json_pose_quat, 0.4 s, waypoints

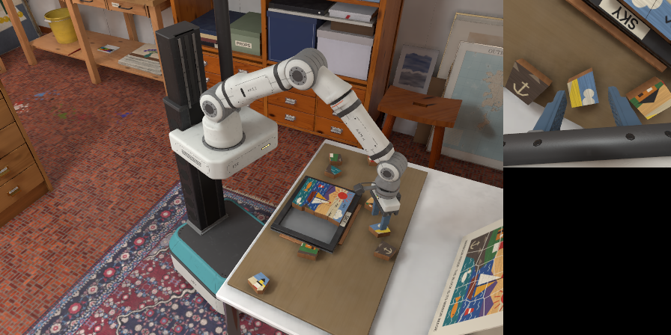R 678 127 71, -1 0 -100, -83 56 1, 54. Base. Camera 1089 -761 1078, -58 50 -65, 68 73 -4
{"arm": {"position": [0.678, 0.127, 0.071], "rotation": [0.003, 0.471, -0.882, -0.002], "gripper": 0.054}, "base": [0.000, 0.000, 0.000]}

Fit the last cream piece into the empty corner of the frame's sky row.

{"arm": {"position": [0.687, 0.128, 0.069], "rotation": [0.001, 0.480, -0.877, 0.000]}, "base": [0.001, 0.000, 0.000]}
